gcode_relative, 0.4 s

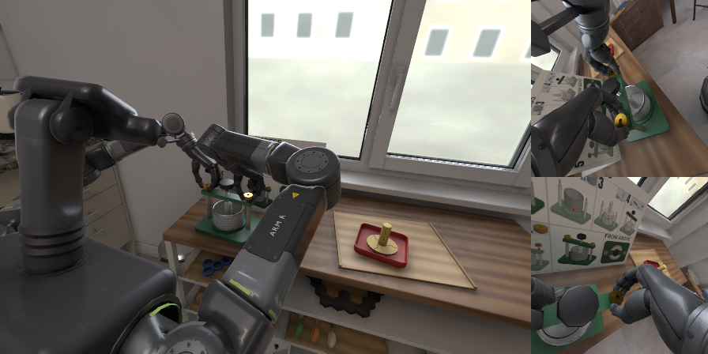R 584 -47 154, 1 0 -100, 77 -63 0, 21, tips 15 28 124, 24 65 125, 6 63 125, -11 43 56, -22 42 51. L 585 110 154, 0 0 -100, -15 99 0, 23, tips 15 -28 124, 24 -65 125, 6 -66 125, -10 -43 56, -22 -42 51. Base. Camera -25 -341 539, 84 33 -43, 38 -93 3

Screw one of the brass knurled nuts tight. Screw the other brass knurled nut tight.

T1 G91 G1 X1.0 Y1.6 Z-0.4 A-0.1 B-0.1 C31.2 S26.6
T1 M100 (thumb) -1.9 -10.6 2.2
T1 M100 (index) 0.7 6.5 1.1
T1 M100 (middle) 0.4 6.4 1.4
T2 G91 G1 X-0.4 Y-0.5 Z0.7 A0.3 B0.2 C31.7 S28.3
T2 M100 (thumb) -0.2 5.6 0.9
T2 M100 (index) 0.3 -4.6 0.8
T2 M100 (middle) 0.1 -5.5 0.8
